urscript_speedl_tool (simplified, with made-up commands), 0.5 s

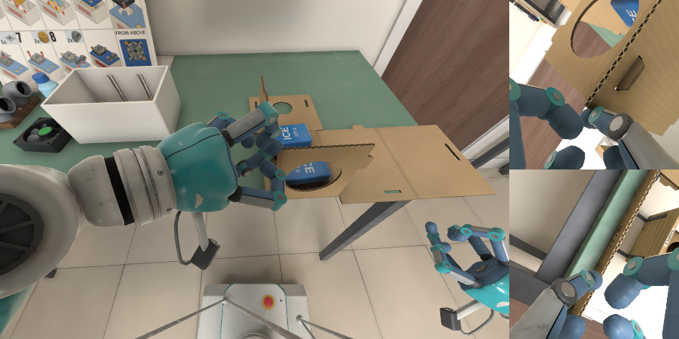R 314 340 118, -51 -1 86, 18 -98 10, 6, tips 0 0 123, 19 0 91, 0 19 91, -19 0 91. L 23 179 158, 79 31 53, -33 94 -5, 0, tips 0 -6 120, 19 0 91, 0 -19 91, -19 0 91. Base. Head 0 54. Camera 322, 0 81 58, 100 0 0

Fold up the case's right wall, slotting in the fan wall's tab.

right: speedl(in_tool([-0.002, -0.001, 0.001, 0.00, 0.00, 0.00]), a=5)
right: rq_move(244)
right: set_thumb([0.000, 0.000, 0.000])
right: set_index([0.000, 0.000, 0.000])
right: set_middle([0.000, 0.000, 0.000])
right: set_ring([0.000, 0.000, 0.000])
left: speedl(in_tool([0.000, 0.000, 0.001, 0.00, 0.00, 0.00]), a=5)
left: rq_move(212)
left: set_thumb([0.000, 0.014, 0.004])
left: set_index([0.000, 0.000, 0.000])
left: set_middle([0.000, 0.000, 0.000])
left: set_ring([0.000, 0.000, 0.000])
set_base([0.000, 0.000, 0.000])
set_head([0.00, 0.00])
